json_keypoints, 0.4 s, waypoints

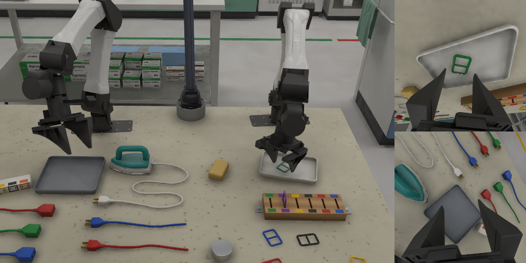R 331 -318 120, 48 14 -86, 77 -53 35, 75. L 324 250 23, 16 -17 -97, 75 67 1, 60. Camera 1276 -74 813, -82 6 -57, 7 100 0
{"right": {"points": [273.2, -334.6, 224.2, 294.6, -293.2, 103.9, 368.1, -343.5, 137.1]}, "left": {"points": [304.9, 270.3, 140.1, 354.0, 277.0, 23.7, 294.0, 223.5, 23.1]}}

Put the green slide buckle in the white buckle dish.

{"left": {"points": [289.2, 285.3, 202.2, 359.4, 289.6, 94.2, 290.6, 225.5, 88.0]}}
